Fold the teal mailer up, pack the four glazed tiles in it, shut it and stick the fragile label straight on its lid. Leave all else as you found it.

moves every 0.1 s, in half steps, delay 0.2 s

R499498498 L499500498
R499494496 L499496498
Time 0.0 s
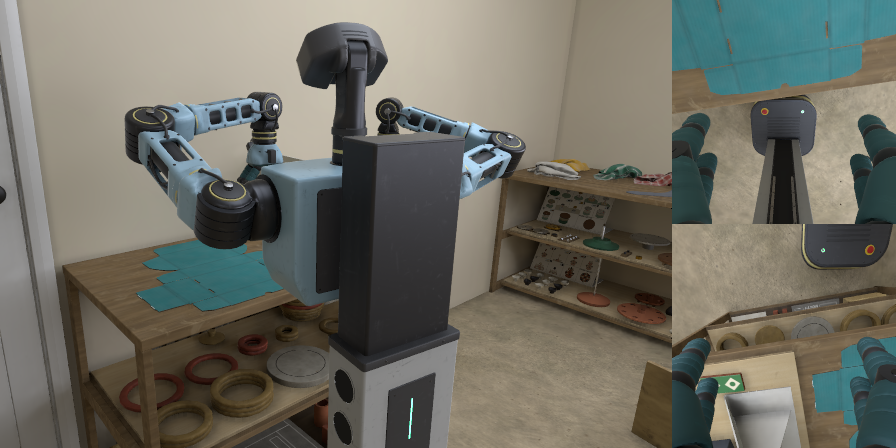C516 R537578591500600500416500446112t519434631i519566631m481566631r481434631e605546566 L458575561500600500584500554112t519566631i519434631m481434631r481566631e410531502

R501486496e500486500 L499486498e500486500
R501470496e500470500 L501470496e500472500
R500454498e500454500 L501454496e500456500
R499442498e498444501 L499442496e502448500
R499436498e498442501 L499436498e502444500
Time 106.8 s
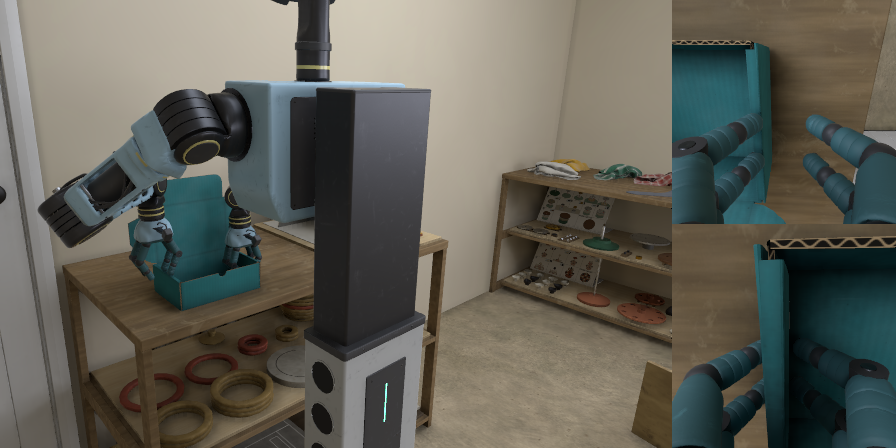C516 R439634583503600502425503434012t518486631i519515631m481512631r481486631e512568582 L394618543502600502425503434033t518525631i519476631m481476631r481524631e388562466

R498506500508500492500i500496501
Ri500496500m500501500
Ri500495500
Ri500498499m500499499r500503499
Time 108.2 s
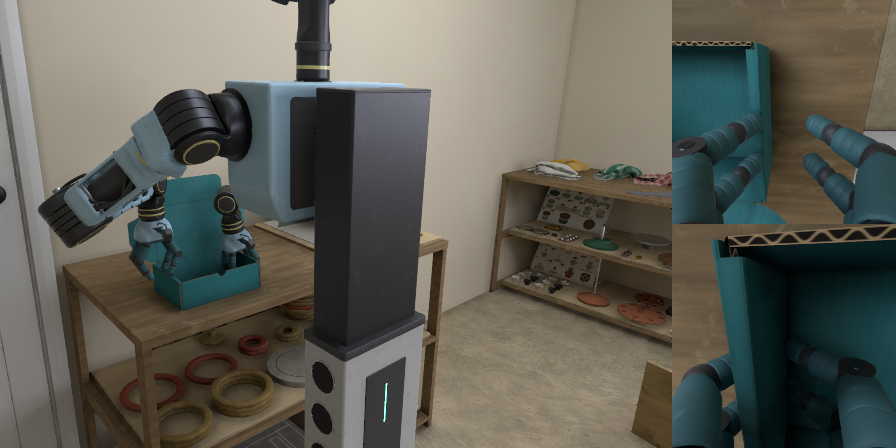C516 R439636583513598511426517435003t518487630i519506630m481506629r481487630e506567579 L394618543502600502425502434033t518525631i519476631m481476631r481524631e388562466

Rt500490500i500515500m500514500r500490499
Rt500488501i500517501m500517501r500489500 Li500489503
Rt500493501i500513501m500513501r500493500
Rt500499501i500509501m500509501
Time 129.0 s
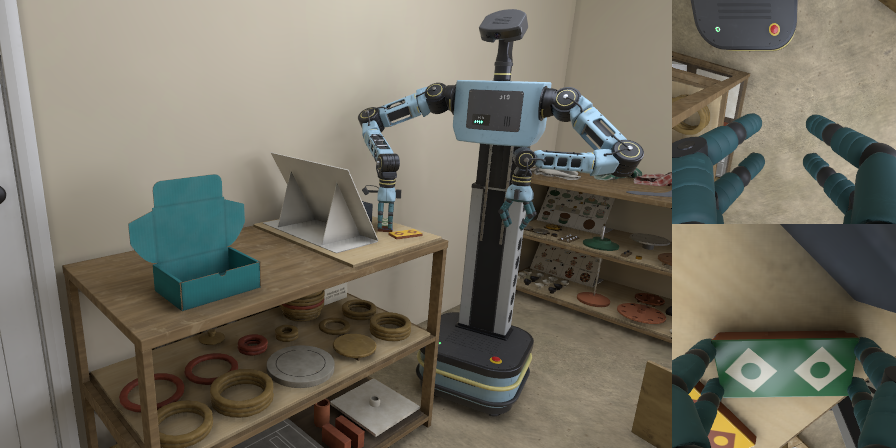C516 R551632707500600500513500599104t519441631i519561631m481562631r481441631e539547777 L656618663500600500584500446033t518525631i519475631m481476631r481524631e732560654

Rt500512502i500481503m500481503r500517502
Rt500499500i500499500m500499500r500500501
Rt500498500i500502500m500502500r500498500
Rt500496500i500504500m500504500r500496500
Rt500493500i500504501m500503501r500495500
hold
Rt500497501i500500501
Rt500501501
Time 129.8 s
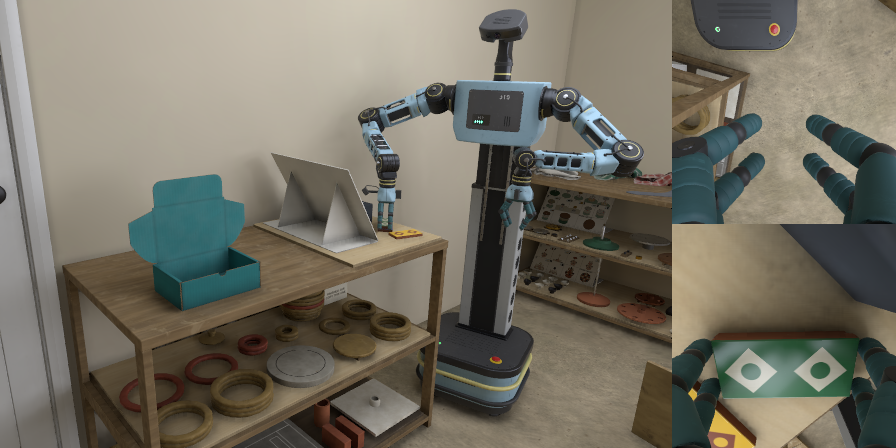C516 R551632707500600500513500599112t519436630i519566630m481566630r481437631e539547777 L656618663500600500584500446033t518525631i519475631m481476631r481524631e732560654

R501494502i500499500m500499500
R501486502
R502476500
R502468500
R502472500
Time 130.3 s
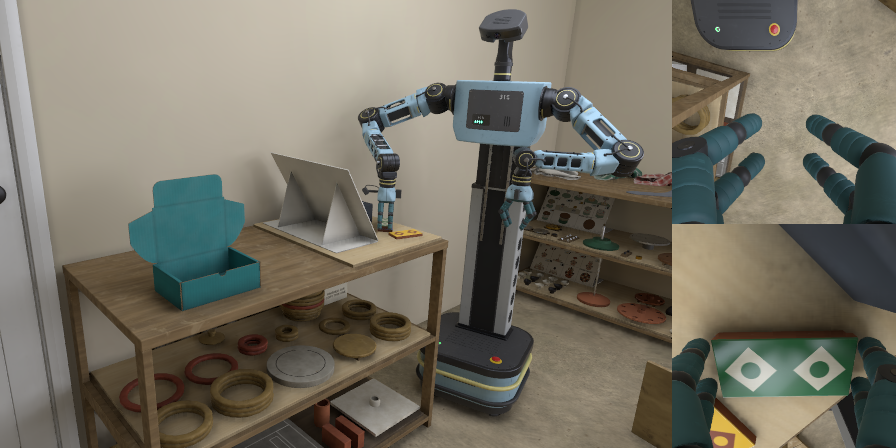C516 R551631707500600500513500599112t519434631i519566631m481566631r481434631e539547777 L656618663500600500584500446033t518525631i519475631m481476631r481524631e732560654

R501482502
hold
hold
hold
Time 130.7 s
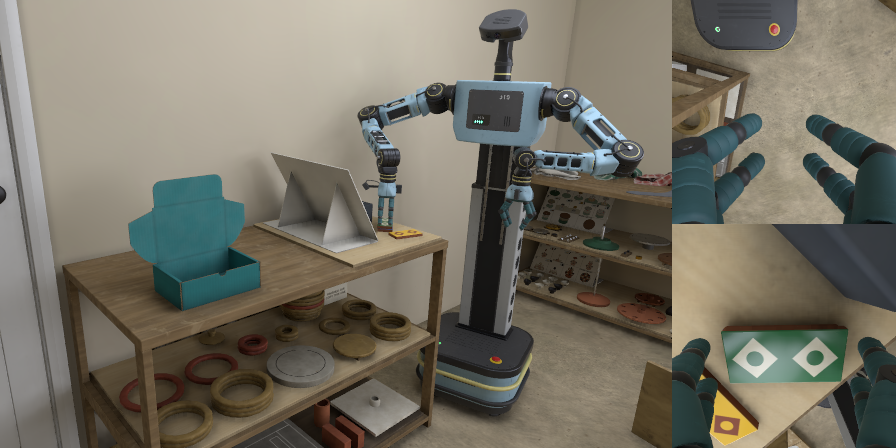C516 R551627707500600500513500599112t519434631i519566631m481566631r481434631e539545778 L656618663500600500584500446033t518525631i519475631m481476631r481524631e732560654

hold
hold
R502498500
R502498499
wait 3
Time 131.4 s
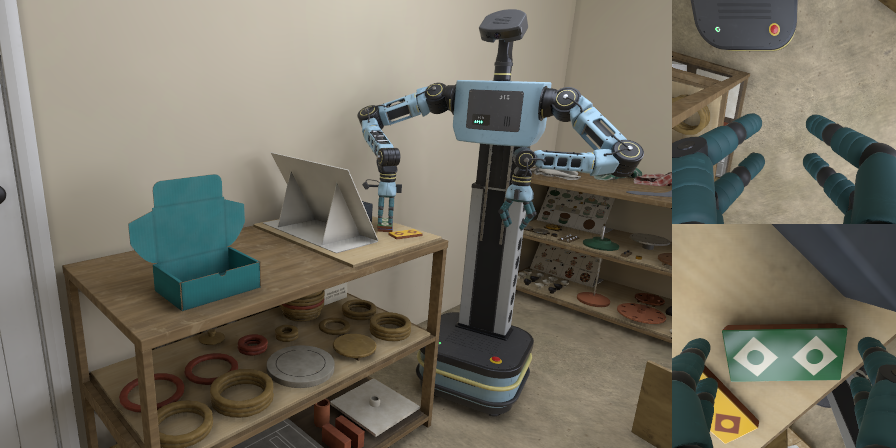C516 R551626707500600500513500599112t519434631i519566631m481566631r481434631e539545778 L656618663500600500584500446033t518525631i519475631m481476631r481524631e732560654

R500498502500514500500t500506500i500494500m500494500r500506500
R500498502500530500500t500512500i500488500m500488500r500512500
R501498502500550500500t500511500i500488500m500488500r500512500
R502498500500562500500t500511500i500489500m500489500r500511500
R502498500500570500500t500511500i500489500m500489500r500511500
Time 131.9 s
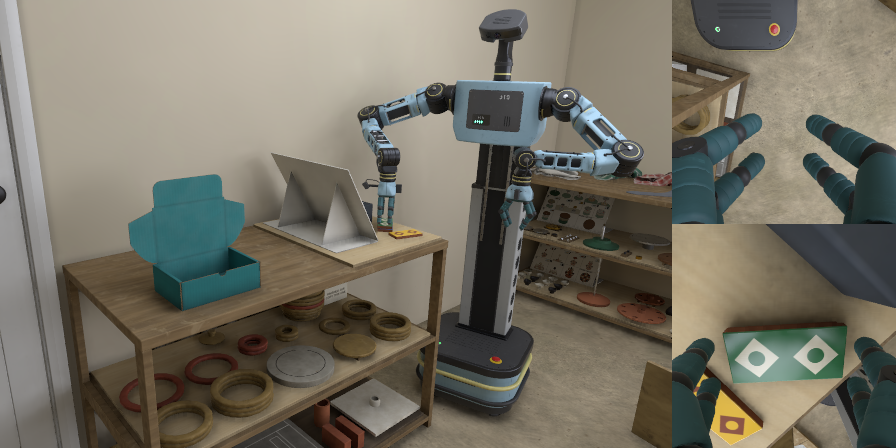C516 R551626707500600500517500599110t519437631i519563631m481563631r481436631e539545778 L656618663500600500584500446033t518525631i519475631m481476631r481524631e732560654

R502498500500572500500t500503501i500495501m500495501r500505501
R501498502500572500500t500514500i500477500m500477500r500522500
R501498502500572500500t500503499i500496499m500496499r500503499
R502498500500572500500t500501499i500499499m500499499r500501499
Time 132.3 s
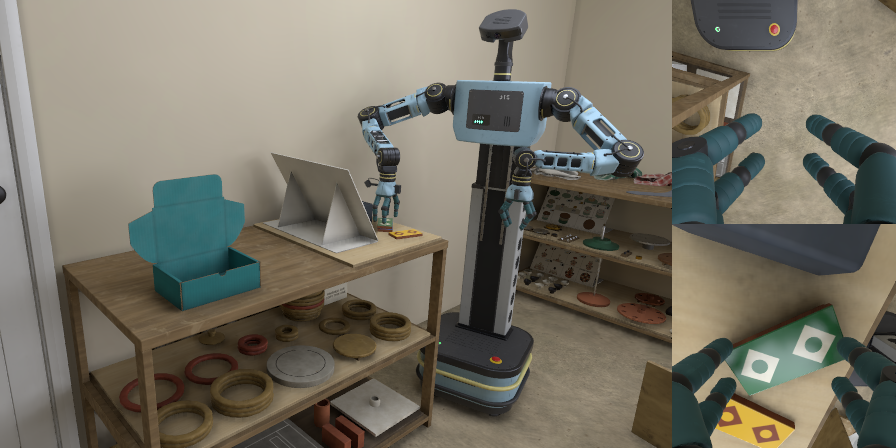C516 R551626707500600500556500583080t519452632i519549632m481548632r481451632e539546778 L656618663500600500584500446033t518525631i519475631m481476631r481524631e732560654

R502498500500572500500t500497499r500495499
R502498500500572500500
R501498502500572500500
R502498500500572500500
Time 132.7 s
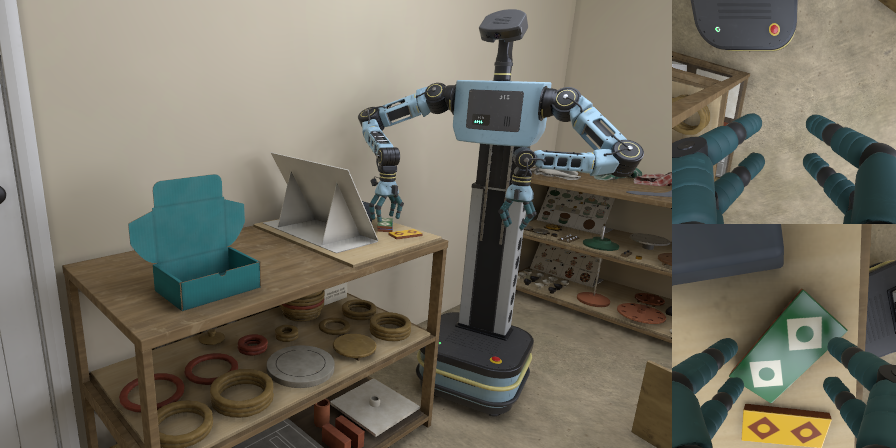C516 R551626707500600500586500551071t519456631i519543631m481543631r481456631e540546779 L656618663500600500584500446033t518525631i519475631m481476631r481524631e732560654

R502498500500570500500
R501498502500562500500
R500500502500550500500e499498498
R500512502500530502500
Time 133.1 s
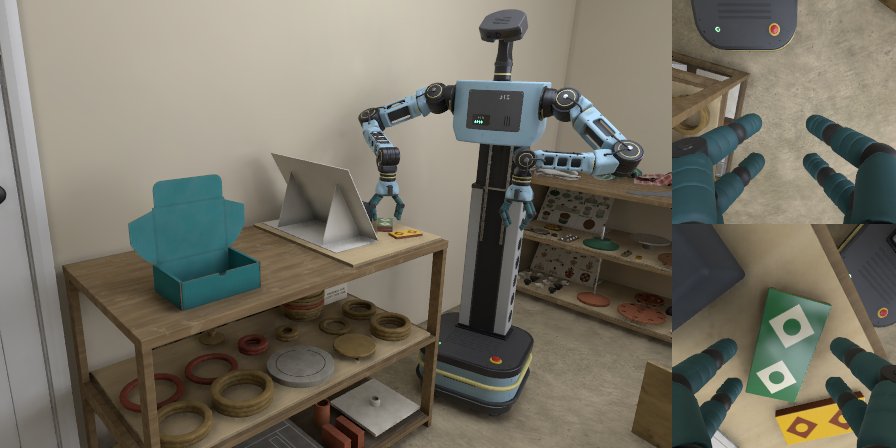C516 R551626707500600500599500510072t519456631i519544631m481544631r481456631e540547779 L656618663500600500584500446033t518525631i519475631m481476631r481524631e732560654

R502526500
R504536501500504500500
R502536500
R501532502
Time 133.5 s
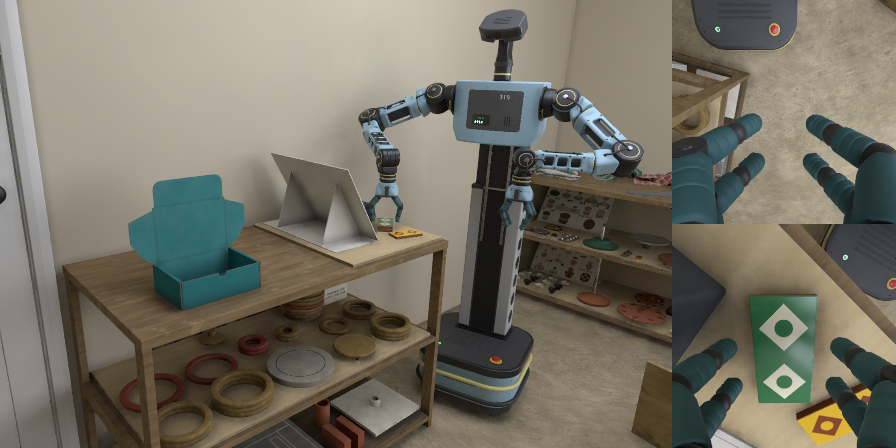C516 R551628707500600500599500488072t519456631i519544631m481544631r481456631e540548779 L656618663500600500584500446033t518525631i519475631m481476631r481524631e732560654

R501526502
R501516502
hold
hold
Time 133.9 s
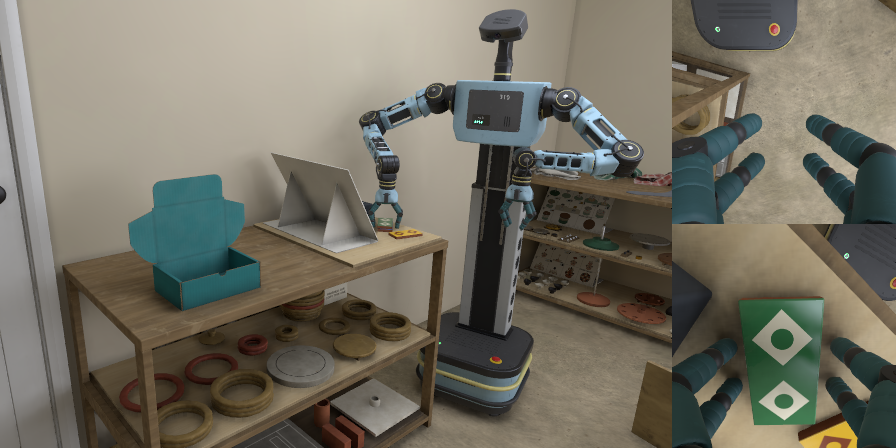C516 R551633707500600500599500487072t519456631i519544631m481544631r481456631e541550778 L656618663500600500584500446033t518525631i519475631m481476631r481524631e732560654

Rm500501500
hold
Rt500506500i500494500m500494500r500506500
Rt500513500i500488500m500488500r500512500
hold
Rt500512500i500488500m500488500r500512500
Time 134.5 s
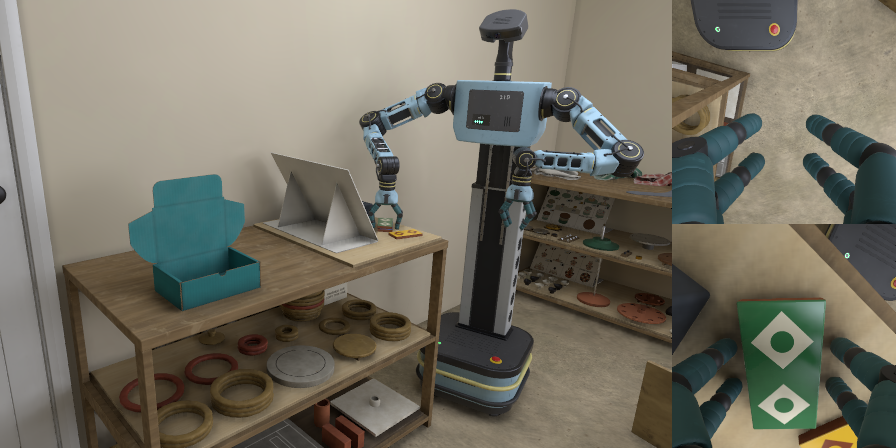C516 R551634707500600500599500487072t519456631i519544631m481544631r481456631e541551778 L656618663499600500584500446033t518525631i519475631m481476631r481524631e732560654

Rt500500501i500495500m500495500r500505500
Rt500498500i500495500m500500499r500505500
Rt500507499i500490499m500490499r500509499
Rt500520495i500471492m500471492r500529492
